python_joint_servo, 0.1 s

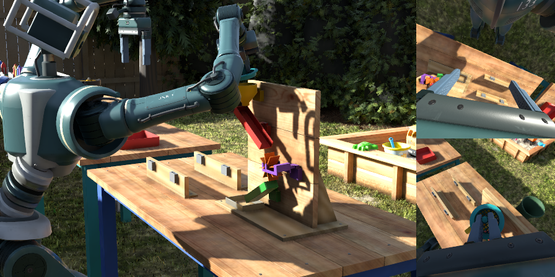R joints 109 46 -69 89 -86 80 -7, 556 -182 443, 58 40 -71, 73 -63 24, 12. L joints 157 11 -108 85 -25 98 -113, 298 3 471, 0 1 -100, 0 100 1, 110. Torso joints 264. Base. Camera -635 -1580 594, 59 78 -19, 80 -60 -1
right.servo_j([1.902, 0.811, -1.210, 1.559, -1.496, 1.403, -0.126])
right.gripper.move(0.012)
left.servo_j([2.745, 0.193, -1.886, 1.476, -0.438, 1.712, -1.975])
left.gripper.move(0.110)
torso.move(0.264)
base.move(0.000, 0.000, 0.000)

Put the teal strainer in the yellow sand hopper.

right.servo_j([1.897, 0.790, -1.216, 1.557, -1.528, 1.372, -0.121])
right.gripper.move(0.000)
